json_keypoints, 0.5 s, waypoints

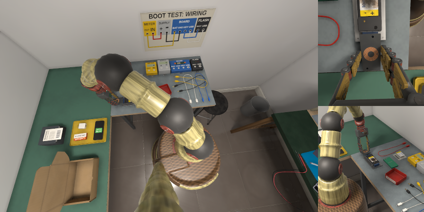R 498 409 42, -4 -24 -97, -99 13 1, 49. Camera 34 184 877, 37 -10 -92, -24 -97 1
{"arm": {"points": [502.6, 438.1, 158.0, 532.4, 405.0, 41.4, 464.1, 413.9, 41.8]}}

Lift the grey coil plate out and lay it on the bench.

{"arm": {"points": [503.0, 438.4, 150.4, 528.2, 405.8, 33.8, 469.2, 413.6, 34.1]}}
